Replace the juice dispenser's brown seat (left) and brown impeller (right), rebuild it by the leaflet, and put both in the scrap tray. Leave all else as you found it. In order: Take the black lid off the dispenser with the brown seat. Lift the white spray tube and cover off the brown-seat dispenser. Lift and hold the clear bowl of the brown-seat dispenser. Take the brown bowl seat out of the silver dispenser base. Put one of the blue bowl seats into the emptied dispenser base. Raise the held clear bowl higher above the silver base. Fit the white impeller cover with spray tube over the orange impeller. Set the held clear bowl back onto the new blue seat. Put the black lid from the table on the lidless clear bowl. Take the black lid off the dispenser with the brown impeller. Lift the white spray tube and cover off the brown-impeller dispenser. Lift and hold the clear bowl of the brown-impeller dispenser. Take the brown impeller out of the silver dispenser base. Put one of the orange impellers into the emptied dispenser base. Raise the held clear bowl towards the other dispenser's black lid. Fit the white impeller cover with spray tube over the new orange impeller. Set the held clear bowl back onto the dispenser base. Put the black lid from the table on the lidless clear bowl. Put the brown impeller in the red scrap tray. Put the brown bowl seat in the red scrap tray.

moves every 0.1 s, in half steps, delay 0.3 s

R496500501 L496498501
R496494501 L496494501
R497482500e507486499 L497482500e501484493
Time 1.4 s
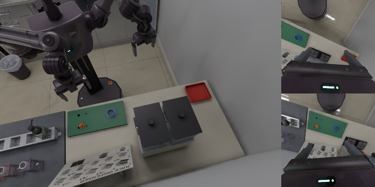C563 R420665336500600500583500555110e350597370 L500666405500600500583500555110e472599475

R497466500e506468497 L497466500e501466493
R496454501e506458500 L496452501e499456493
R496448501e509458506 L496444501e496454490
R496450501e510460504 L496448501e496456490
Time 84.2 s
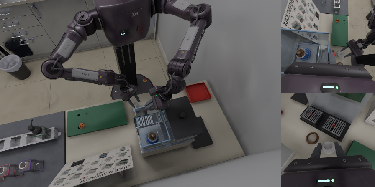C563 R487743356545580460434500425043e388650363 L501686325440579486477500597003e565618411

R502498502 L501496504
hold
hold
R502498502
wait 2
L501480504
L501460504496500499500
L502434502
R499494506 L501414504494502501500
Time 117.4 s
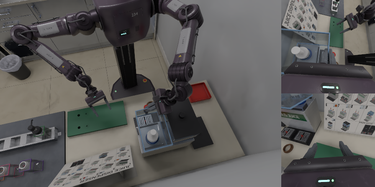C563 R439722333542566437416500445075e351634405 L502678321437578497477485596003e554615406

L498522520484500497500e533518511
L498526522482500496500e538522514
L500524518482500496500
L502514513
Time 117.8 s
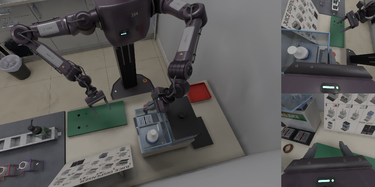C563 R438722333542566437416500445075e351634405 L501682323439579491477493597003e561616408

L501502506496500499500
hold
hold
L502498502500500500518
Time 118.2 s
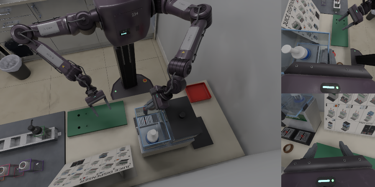C563 R439721333542566437416500445075e351634405 L501686325440579485477500597003e566618411

hold
hold
hold
hold
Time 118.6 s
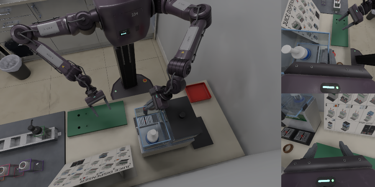C563 R439722333542566437416500445075e351634405 L501686325440579486477500597003e566618411

L501500504
L503496505
L507472505
L511448508
L513444515
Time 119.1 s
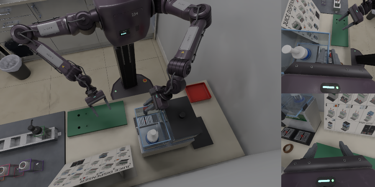C563 R439722333542566437416500445075e351634405 L501686325440579486477500597021e566618411

L518452524
L523470546500494502500
L532490564498486502500
L544514574497480504500
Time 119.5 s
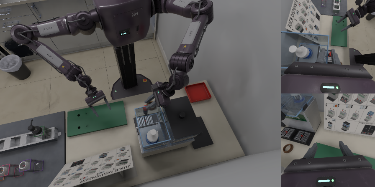C563 R439722333542566437416500445075e351634405 L503676327440579485477501597021e568613414

L550534577497474504500
L553550572495470503500
L557558560495468503500
L561564551497470504500
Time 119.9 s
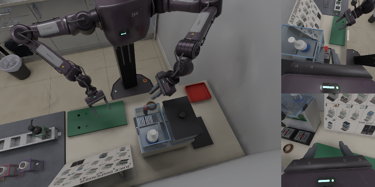C563 R439722333542566437416500445075e351634405 L511676340441577476465502594021e586617431

L565568544497474504531
L567572532495474503500
L569574520495472503500e516536552
L568578506497472504500e508530532
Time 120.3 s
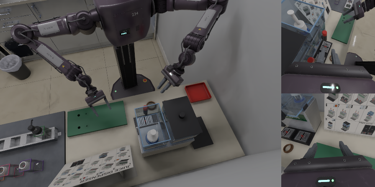C563 R439722333542566437416500445075e351634405 L525690353447575461444503582021e597627449

L566580489495470503500
L564576476495466503500
L563568470495466503500
L564558466493466503500
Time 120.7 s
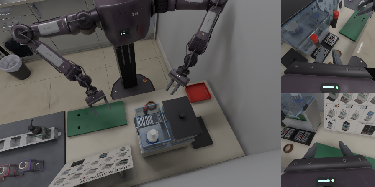C563 R439722333542566437416500445075e351634405 L540707355455573448427504568042e600635458

L562548464493464503500
L561542461495464503500
L561540459495464503500
L564538458493464503500
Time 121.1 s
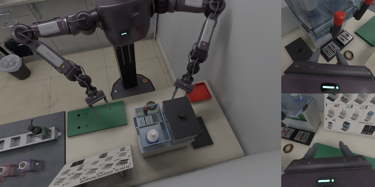C563 R439722333542566437416500445075e351634405 L556724347471569433410504543052e600642457

L564538456493464503500
L566542454495464503500e482528458
L567546452495464503500e477532451
L566552446493468503500e470542447
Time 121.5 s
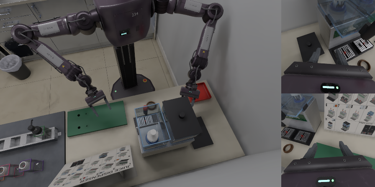C563 R439722333542566437416500445075e351634405 L570733337489566425401503517052e598648452

L562554445495474503500
L548546453498484502500
L529536465
L512518482
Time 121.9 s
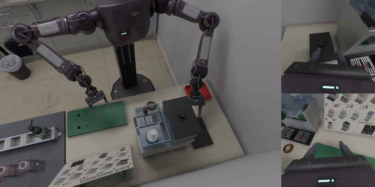C563 R439721333542566437416500445075e351634405 L584744327504564423400501495052e592657441

L501502494498500500500
hold
hold
hold
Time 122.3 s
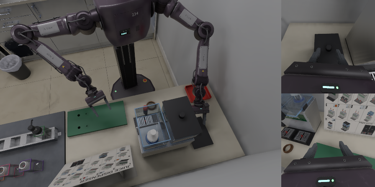C563 R439722333542566437416500445075e351634405 L590751321508563423400500490052e587661436

hold
L498498500
hold
hold
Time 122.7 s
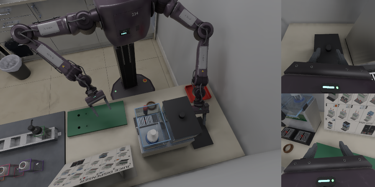C563 R439722333542566437416500445075e351634405 L589751320508563423400500490052e587661436

hold
L500514490
L500528478
L501532474500502500500
L502528478500502500462
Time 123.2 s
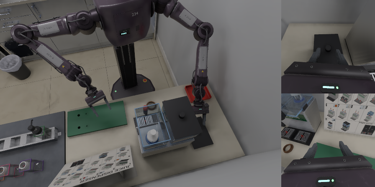C563 R439721333542566437416500445075e351634405 L589751320508563422400500490052e586662434

L502524482
L501522486
L502512492
hold
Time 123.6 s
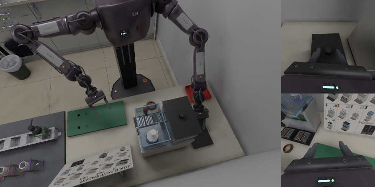C563 R439722333542566437416500445075e351634405 L590759313507563423400500492052e578668427

hold
hold
hold
hold
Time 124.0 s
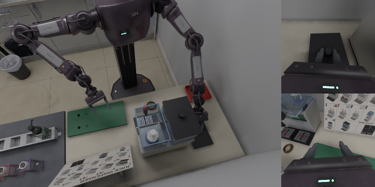C563 R439722333542566437416500445075e351634405 L590761312507563423400500491027e575670426

hold
hold
hold
L501496504
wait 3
L500478502
L499454504
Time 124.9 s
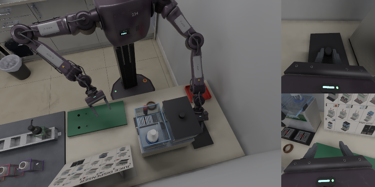C563 R439722333542566437416500445075e351634405 L590761312507563423400500491026e575670426

L499430504
L499410506
L497398505
L495394505
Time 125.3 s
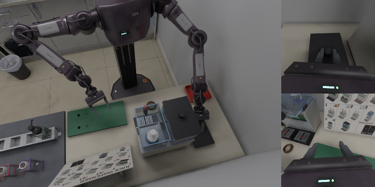C563 R439722333542566437416500445075e351634405 L590752312507563423400500491026e581664429

L495394505
L497394505e523444517
L495394505
L495394505
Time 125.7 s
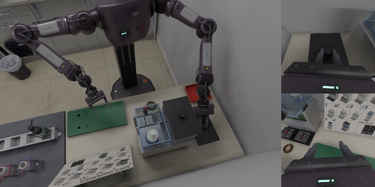C563 R439722333542566437416500445075e351634405 L589726313507563423400500491026e590651435

L495394507
L495394507
L493394505
L491394504
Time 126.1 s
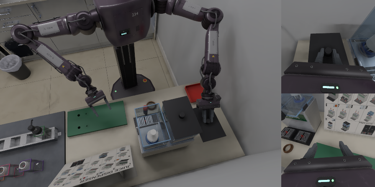C563 R439722333542566437416500445075e351634405 L588706314507563422400500491026e594640440

L487394504e498454502
L481398504
L469410500
L454426497
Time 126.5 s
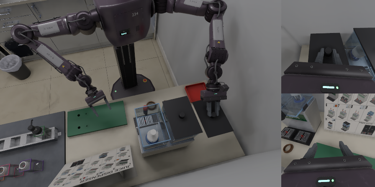C563 R439721333542566437416500445075e351634405 L586683315507563422400500491026e595631443

L430442492
L413456487
L403470485
L399478484
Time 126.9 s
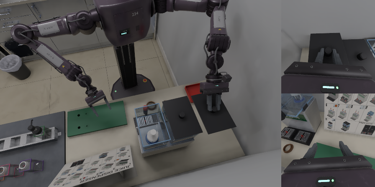C563 R439722333542566437416500445075e351634405 L575666314507563423400500491026e593624439

L399488486e460482447
L399494486
L401498486
L399500486
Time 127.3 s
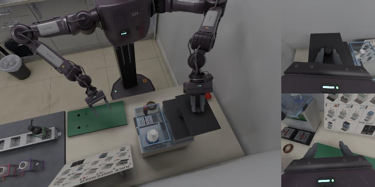C563 R439722333542566437416500445075e351634405 L553662309507563423400500491026e585620429

L401504486
L401510486
L405518487
L412528490
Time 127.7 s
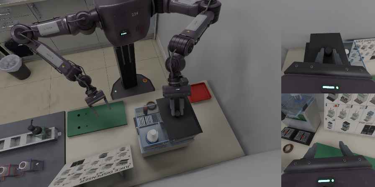C563 R439722333542566437416500445075e351634405 L530662305507563423400500491026e574618417

L432534494
L456534497
L482520500
L497504504
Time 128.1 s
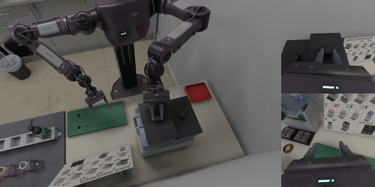C563 R438722333542566437416500445075e351634405 L510669302507563423400500491026e561620407

hold
hold
L501502506503502496500
L502510509507502495500
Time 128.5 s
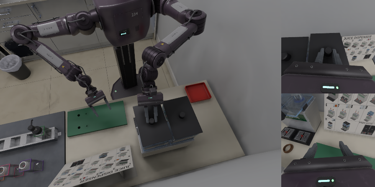C563 R439722333542566437416500445075e351634405 L508672302507563423400500491026e559622406

L503512507507502495500
L502510502
L500504500
L498502498
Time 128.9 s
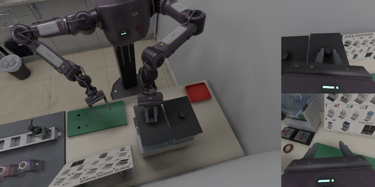C563 R438722333542566437416500445075e351634405 L508674303508566425400503493026e558622406

L500508500493500503500e502502500
L503514507489500506500
hold
L503500507498500502500
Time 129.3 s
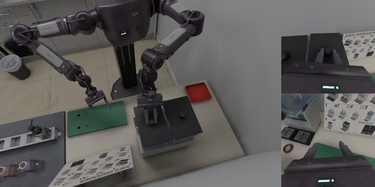C563 R439722333542566437416500445075e351634405 L508676302507565424400503493026e558622405

hold
hold
L500500502500500500517
hold
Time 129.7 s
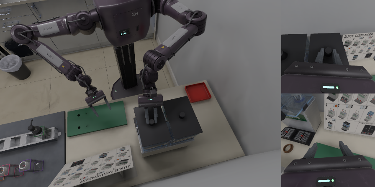C563 R439722333542566437416500445075e351634405 L508677302506562422400500493026e560623406

hold
hold
hold
hold
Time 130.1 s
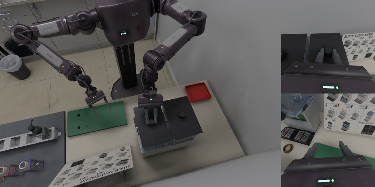C563 R439722333542566437416500445075e351634405 L508677302506563422400500493036e560623406

L501494506
L500476520
L501460537
L499460555
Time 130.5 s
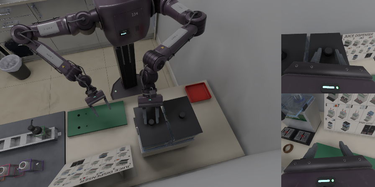C563 R439722333542566437416500445075e351634405 L508677302506563422400500493043e560623406

L498472571502500500500
L499492587508500502500
L500514600514498501500
L503534596516498501500e520498514
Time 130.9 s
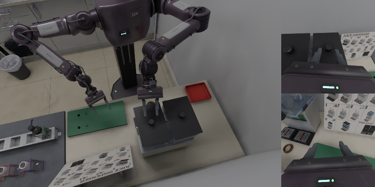C563 R439722333542566437416500445075e351634405 L507669313506563422400500493043e565619410

L506550583518500502500e513484515
L516568564522500500500e514498511
L525582548522500500514e515522505
L531592539522500502500
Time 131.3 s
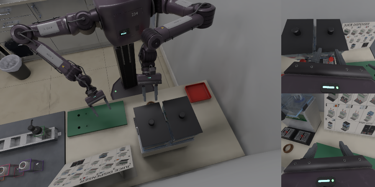C563 R439722333542566437416500445075e351634405 L508676333505571430400500493043e570617414

L537596538522498502500
L541594541522500502500
L542590545520500502500
L541586549518500502500
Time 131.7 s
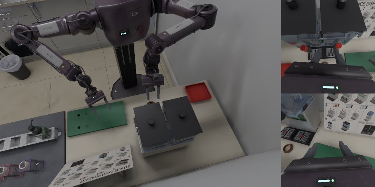C563 R439722333542566437416500445075e351634405 L514696342505582443400500492043e575624416

L543586551518500502500
L543584551518500502500
L542582553518500502500e520528524
L544582554516500501500
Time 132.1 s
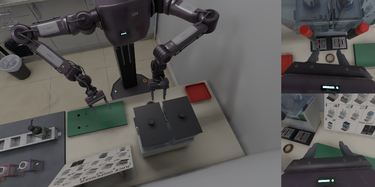C563 R439722333542566437416500445075e351634405 L523716352504590456400500492057e581633421

L542584553514500501500
L539586551512500500500
L536584546510500502500
L528572532506498501500
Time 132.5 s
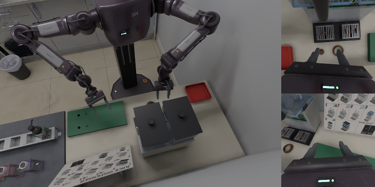C563 R439722333542566437416500445075e351634405 L533736364503595468400501492057e586640427

L518554520
L508528510
L501508504
hold
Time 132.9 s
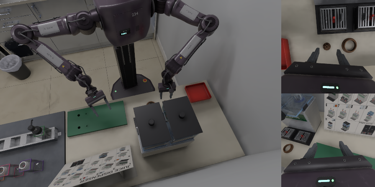C563 R439722333542566437416500445075e351634405 L539752371503596473400500491057e588648431

L502498502
L502500500
L503516496500504500500
L504532493500506502500e490510490
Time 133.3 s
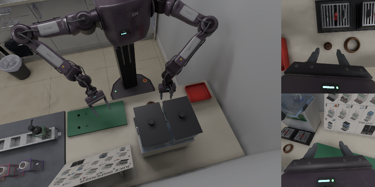C563 R438722333542566437416500445075e351634405 L539753371503596473400501491057e588648431

L504536491
L502534490
L501532496500502500500
L501526496498502500466
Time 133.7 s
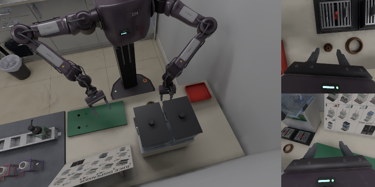C563 R439721333542566437416500445075e351634405 L540759369501596472400500494057e587650430

L502516500
L502506500
hold
hold
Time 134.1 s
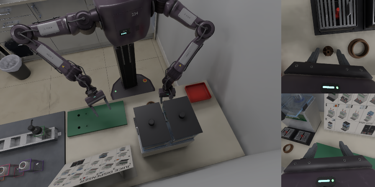C563 R439722333542566437416500445075e351634405 L540765368501596472400500495053e585654428

hold
L500480502500500500490
L502460502500500500490
L513450505500498500500
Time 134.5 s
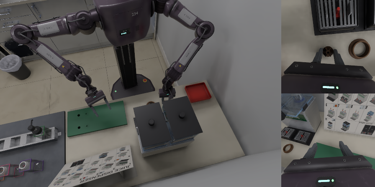C563 R439722333542566437416500445075e351634405 L540765368501596472400500495035e585654428

L527452509500494500500
L550462514500484500500
L572472519500474500500
L582482520500468500500
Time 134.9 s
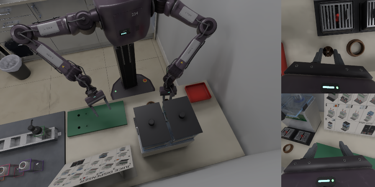C563 R438722333542566437416500445075e351634405 L543756368502596472400500493035e589649432

L582488519500464500500e520486535
L580490518500464500500
L578490520500464500500
L576492519500464500500
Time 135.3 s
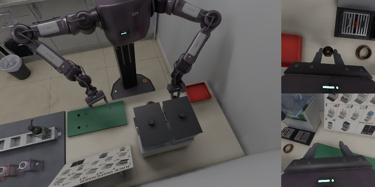C563 R439722333542566437416500445075e351634405 L560751372508596473405500469035e594645441

L576494519500464500500
L574494519500464500500
L576494519500464498500
L580494520500464498500
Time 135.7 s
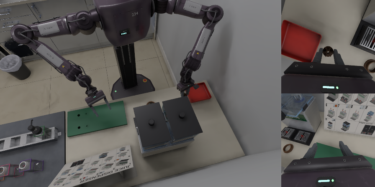C563 R439722333542566437416500445075e351634405 L579749376516596477419499441035e598644449

L582496520500464500500e505492515
L587500524500466500500
L591504522500470498500
L580510520500480498500
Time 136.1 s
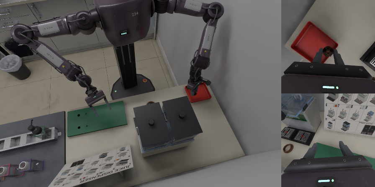C563 R439721333542566437416500445075e351634405 L595749380521596482436500423035e599643454

L556514515500490500500
L529510510
L507502504
hold
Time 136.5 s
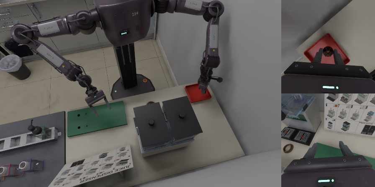C563 R439722333542566437416500445075e351634405 L612751384524596486449500414035e600644457

hold
hold
hold
L498498500
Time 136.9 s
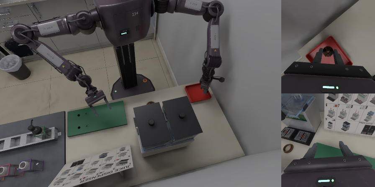C563 R439722333542566437416500445075e351634405 L613751384524596486450500414035e600644457

hold
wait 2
L494518499
L488538498498500502500
L492546498
